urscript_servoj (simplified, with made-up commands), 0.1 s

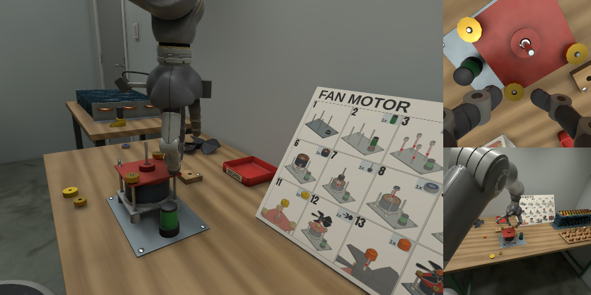R joints 70 39 34 81 -42 78 -103, 486 -456 922, 3 3 -100, 68 73 4, 32, tips 0 -29 176, 30 125 157, 0 26 178, -30 124 157. Torso joints 657. Camera 223 -852 1111, 66 67 -33, 73 -69 5
servoj([1.2247, 0.6859, 0.5955, 1.4159, -0.7408, 1.3649, -1.8030])
rq_move(201)
set_thumb([0.000, -0.029, 0.176])
set_index([0.030, 0.125, 0.157])
set_middle([0.000, 0.026, 0.178])
set_ring([-0.030, 0.124, 0.157])
set_torso([0.657])

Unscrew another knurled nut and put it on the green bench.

servoj([1.2098, 0.6829, 0.5634, 1.4319, -0.7111, 1.3280, -1.6465])
rq_move(202)
set_middle([0.000, 0.027, 0.178])
